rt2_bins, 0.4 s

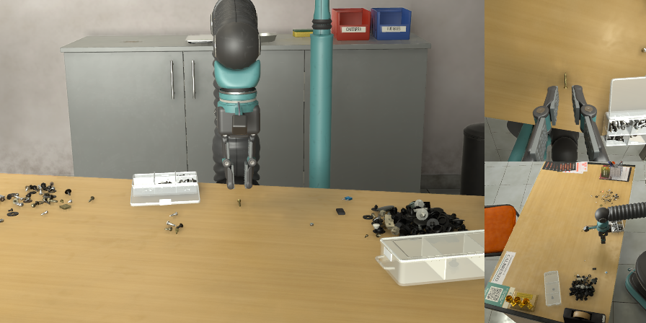R 327 336 797, 0 0 -100, 81 -59 0, 18. Camera 1091 1268 1175, -61 -74 -28, -77 64 -2

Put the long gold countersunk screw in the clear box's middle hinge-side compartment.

0 129 128 125 129 127 129 207
